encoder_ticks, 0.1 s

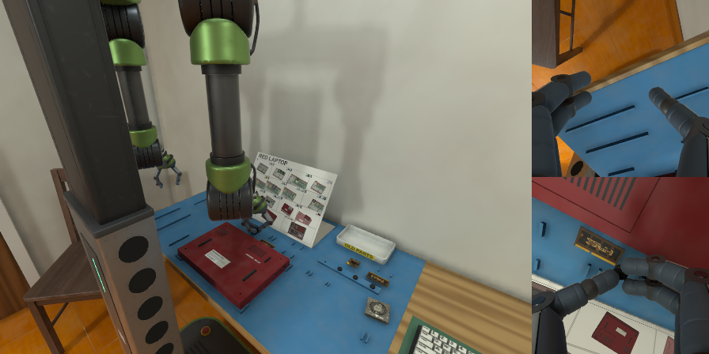R joints -49 -9 88 -43 -94 -70, 330 -65 58, 4 -7 -100, -53 85 -8, 2, tips 0 -10 130, 12 9 131, -12 8 130. L joints 68 -7 96 39 -94 83, 267 495 107, 0 1 -100, 86 -50 0, 61, tips 0 39 146, 12 -38 147, -12 -38 147. Torso joints 814. Base. Camera -245 -626 652, 68 61 -41, 67 -74 0
1492,1945,3047,1564,981,1251,2,0,-10,130,12,9,131,-12,8,130,2820,1967,3136,2497,982,2988,61,0,39,146,12,-38,147,-12,-38,147,814,0,0,2048

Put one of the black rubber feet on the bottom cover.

1383,1992,3001,1573,963,1273,0,0,-7,128,12,7,130,-12,6,129,2820,1967,3136,2497,982,2988,60,0,39,146,12,-39,147,-12,-39,147,814,0,0,2048
